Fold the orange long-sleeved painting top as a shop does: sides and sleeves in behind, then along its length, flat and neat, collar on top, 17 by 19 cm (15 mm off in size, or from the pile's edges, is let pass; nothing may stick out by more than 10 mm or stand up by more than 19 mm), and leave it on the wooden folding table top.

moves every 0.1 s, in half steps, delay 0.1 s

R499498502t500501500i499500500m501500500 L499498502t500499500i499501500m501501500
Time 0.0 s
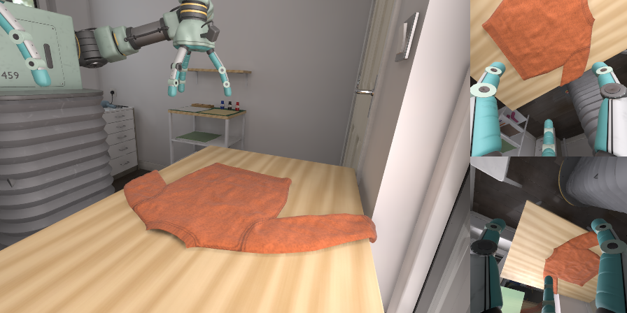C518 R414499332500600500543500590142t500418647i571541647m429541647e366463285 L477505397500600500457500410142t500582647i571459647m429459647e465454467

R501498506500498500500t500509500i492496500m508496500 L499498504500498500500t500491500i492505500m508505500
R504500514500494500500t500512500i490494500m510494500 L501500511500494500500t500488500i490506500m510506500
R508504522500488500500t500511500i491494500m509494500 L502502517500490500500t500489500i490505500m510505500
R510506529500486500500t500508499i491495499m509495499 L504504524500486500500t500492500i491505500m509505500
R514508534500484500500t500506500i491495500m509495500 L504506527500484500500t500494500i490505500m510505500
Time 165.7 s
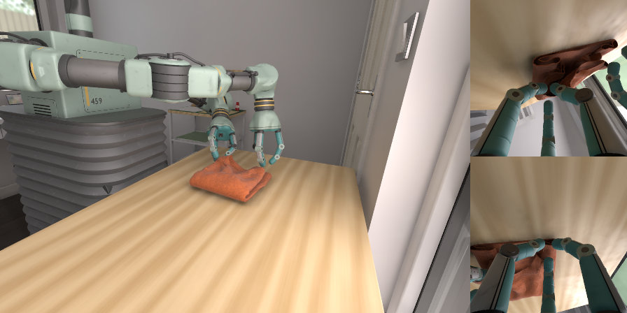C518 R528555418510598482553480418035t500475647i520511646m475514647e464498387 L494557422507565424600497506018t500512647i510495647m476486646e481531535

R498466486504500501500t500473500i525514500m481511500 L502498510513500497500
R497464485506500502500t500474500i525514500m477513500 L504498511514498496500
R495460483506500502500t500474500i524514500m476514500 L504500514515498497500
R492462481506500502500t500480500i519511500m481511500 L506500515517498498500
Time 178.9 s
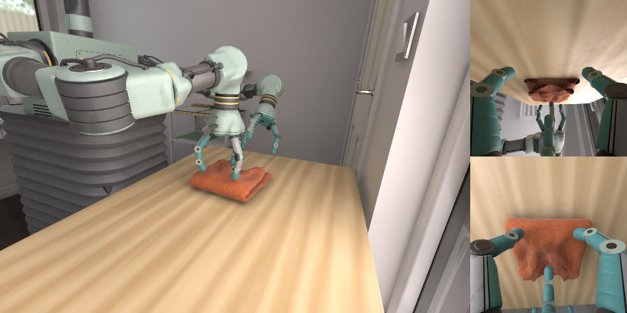C518 R497553389499600502446498584089t500447646i546526646m455527646e450507337 L522550444474579445596529496118t500567647i558466647m442467647e491513529

R497518500
R497516500
R498512499
R498510499
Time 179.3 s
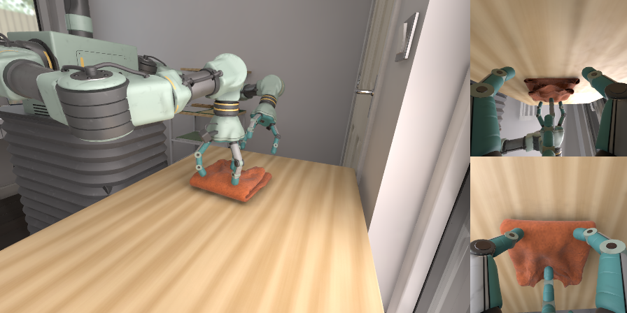C518 R497556389500600502446498584089t500447646i546526646m455527646e450509337 L522550444474579445596529496118t500567647i558466647m442467647e491513529

hold
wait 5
R497496497
hold
hold
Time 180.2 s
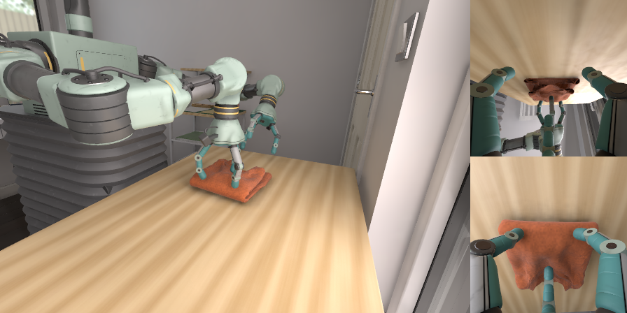C518 R497557389500600502446498584089t500447646i546526646m455527646e450510337 L522550444474579445596529496118t500567647i558466647m442467647e491513529

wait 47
R499498502
R499498504500502500500
R501500506
R501500506500504500500
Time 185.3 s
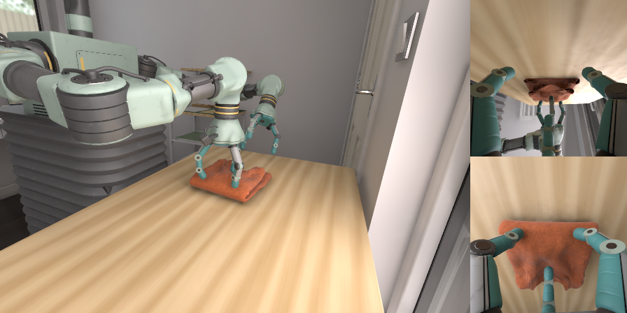C518 R497557389500600502446498584089t500447646i546526646m455527646e450510338 L522550444474579445596529496118t500567647i558466647m442467647e491513529

R502500507
R504498508500504500500
R502498510500504500500
R502498510
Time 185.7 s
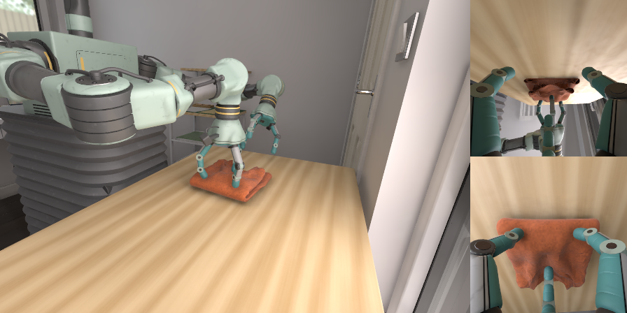C518 R498558391499600502448498586089t500447646i546526646m455527646e451510339 L522550444474579445596529496118t500567647i558466647m442467647e491513529

Re507496511
R501498506500502500500
Re502490501
hold
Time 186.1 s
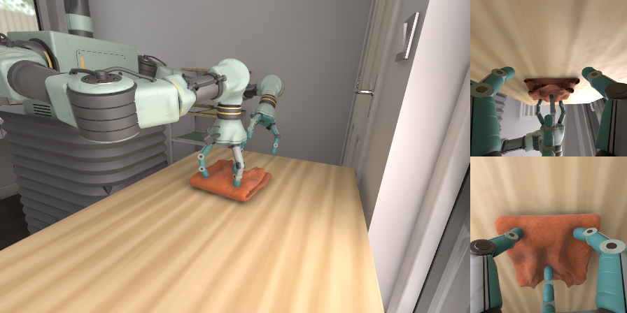C518 R499558392499600502449498586089t500447646i546526646m455527646e452509340 L522550444474579445596529496118t500567647i558466647m442467647e491513529

R498498499
hold
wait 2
R496496499504500498500 L495496493t500494499i498501499m504502500
R497496497507500495500 L492496488499500502500t500488499i491505499m510506500
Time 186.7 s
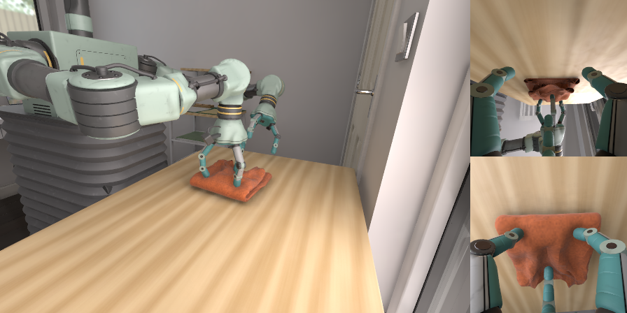C518 R499558392499600502450498586089t500447646i546526646m455527646e452508340 L522550443474579445596529496116t500565647i558467647m443467647e491513529

R495496496511500493500 L489494481i491505500
R495494496512500492500 L487494474t500499501i497502501m504502501
R495494496515500491500 L487494472499500502500t500491500i485509500m515509499
R495494496518500491500 L485494467t500502500i497502500m502501500
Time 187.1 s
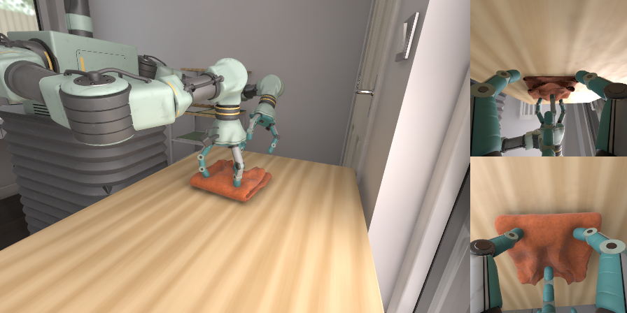C518 R499557392503600507450495586089t500447646i546526646m455527646e449511336 L520550440473578444595529496099t500557647i551471647m451472647e492514527

R495494496519500489500 L485494465497498503500t500500499
R497492495520500488500 L483492461t500502500
R497492495520500488500 L481492459497498503500
R497492495523502488500 L481492459497500503500
